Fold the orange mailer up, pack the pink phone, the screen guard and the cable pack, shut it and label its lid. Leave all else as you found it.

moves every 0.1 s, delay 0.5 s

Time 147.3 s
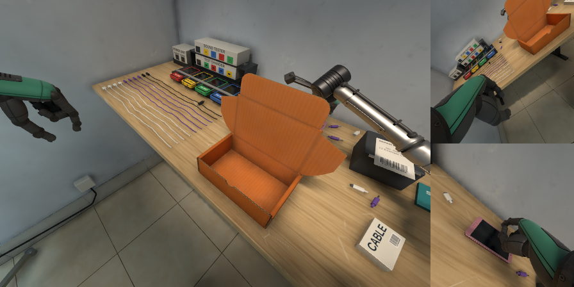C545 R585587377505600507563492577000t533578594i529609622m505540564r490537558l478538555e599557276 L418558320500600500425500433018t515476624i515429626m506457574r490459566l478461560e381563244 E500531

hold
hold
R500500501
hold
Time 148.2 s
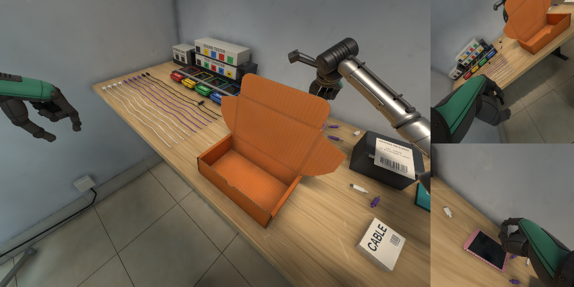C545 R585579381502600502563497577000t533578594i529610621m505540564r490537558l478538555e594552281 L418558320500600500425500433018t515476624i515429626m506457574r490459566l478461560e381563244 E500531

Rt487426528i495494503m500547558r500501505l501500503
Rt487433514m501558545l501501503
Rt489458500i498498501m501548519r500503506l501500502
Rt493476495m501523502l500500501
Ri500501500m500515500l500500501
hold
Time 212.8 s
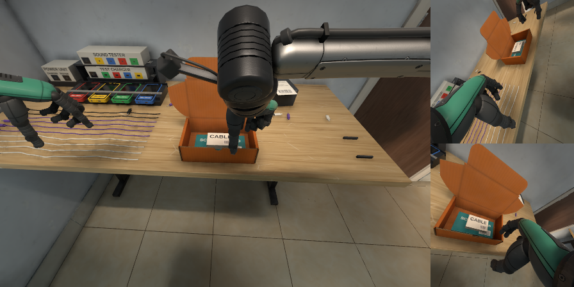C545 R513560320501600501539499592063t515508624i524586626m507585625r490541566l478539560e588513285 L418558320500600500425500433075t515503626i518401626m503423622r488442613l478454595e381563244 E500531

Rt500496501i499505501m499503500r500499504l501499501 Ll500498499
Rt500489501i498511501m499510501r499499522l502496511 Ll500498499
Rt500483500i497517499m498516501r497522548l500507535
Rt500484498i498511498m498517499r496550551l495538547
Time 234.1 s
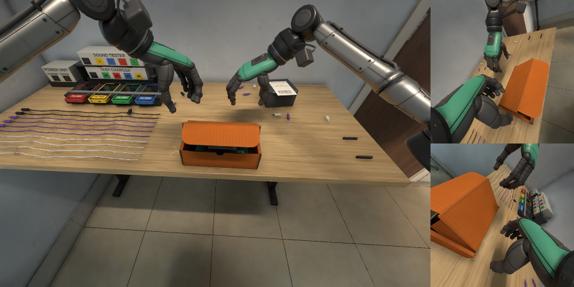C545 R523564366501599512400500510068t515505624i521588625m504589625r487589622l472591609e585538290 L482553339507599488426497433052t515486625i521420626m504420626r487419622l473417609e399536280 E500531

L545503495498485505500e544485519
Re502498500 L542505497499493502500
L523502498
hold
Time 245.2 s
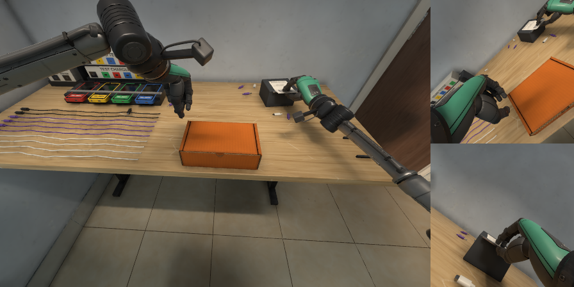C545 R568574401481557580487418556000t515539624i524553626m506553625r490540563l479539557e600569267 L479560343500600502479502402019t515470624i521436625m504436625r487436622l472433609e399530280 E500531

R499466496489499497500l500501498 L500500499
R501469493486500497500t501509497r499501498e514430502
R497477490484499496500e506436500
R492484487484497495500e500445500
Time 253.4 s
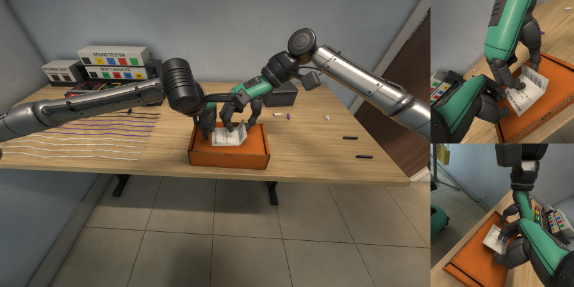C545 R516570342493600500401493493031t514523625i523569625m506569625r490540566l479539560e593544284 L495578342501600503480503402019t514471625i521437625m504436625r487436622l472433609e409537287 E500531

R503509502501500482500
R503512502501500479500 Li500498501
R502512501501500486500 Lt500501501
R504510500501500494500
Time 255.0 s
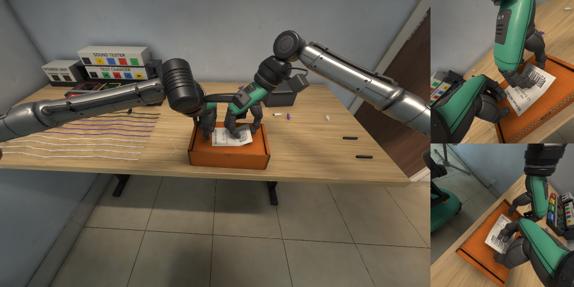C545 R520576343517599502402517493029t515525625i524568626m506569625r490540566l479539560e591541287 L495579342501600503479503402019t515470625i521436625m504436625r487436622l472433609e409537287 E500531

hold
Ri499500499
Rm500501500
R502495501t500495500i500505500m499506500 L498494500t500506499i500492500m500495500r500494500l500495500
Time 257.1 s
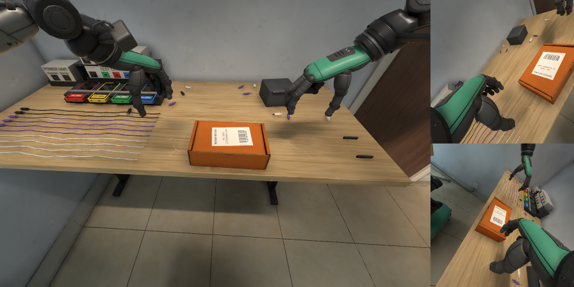C545 R556554338500600500401500516072t515503625i524590625m506591625r490540566l479539560e614535267 L463555343501600500451501413073t515497624i521409626m504409625r487409622l472408608e388530269 E500531

hold
hold
hold
hold
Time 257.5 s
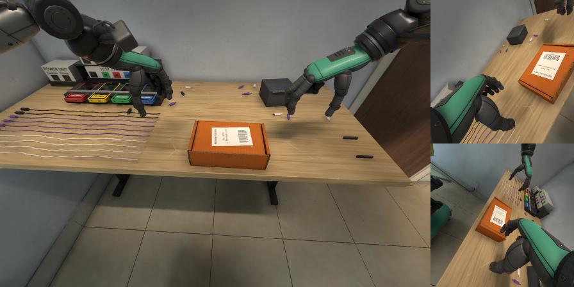C545 R556554338500600500401500516072t515503625i524590625m506591625r490540566l479539560e614535267 L463555343500600500451500413073t515497624i521409626m504409625r487409622l472408608e388530269 E500531

hold
hold
hold
hold
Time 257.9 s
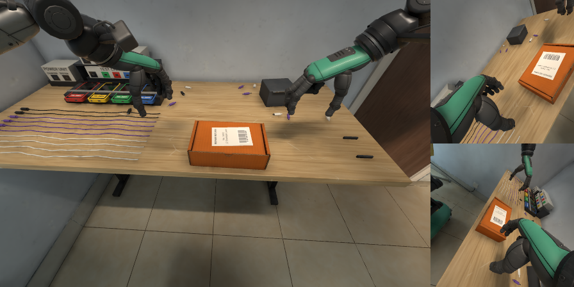C545 R556554338500600500401500516072t515503625i524590625m506591625r490540566l479539560e614535267 L463555343500600500451500413073t515497624i521409626m504409625r487409622l472408608e388530269 E500531

hold
hold
hold
hold
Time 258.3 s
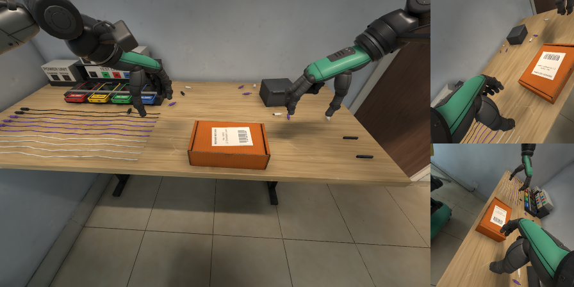C545 R556554338500600500401500516072t515503625i524590625m506591625r490540566l479539560e614535267 L463555343500600500451500413073t515497624i521409626m504409625r487409622l472408608e388530269 E500531

done
